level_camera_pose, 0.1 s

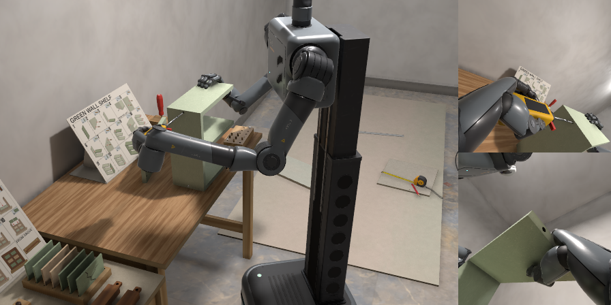R -106 759 1904, -61 2 -79, -1 -100 -1, 11, tips 17 32 123, 25 59 124, 6 60 124, -14 60 121. L -258 756 1508, 40 21 89, 91 -1 -41, 35, tips 17 -21 123, 26 -72 125, 6 -73 125, -14 -67 121. Base. Camera 1092, -1 48 88, 100 1 0
R473690726439502421499400499011t500500500i500500500m500500500r500500500 L435689627540521589591499459035t500500500i500500500m500500500r500500500 B500500500

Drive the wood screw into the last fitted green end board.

R474689726439501421498400500000t511552464i497470482m500484491r501490496 L436689627540521589591499459020t509445469i497534487m500521493r499507498
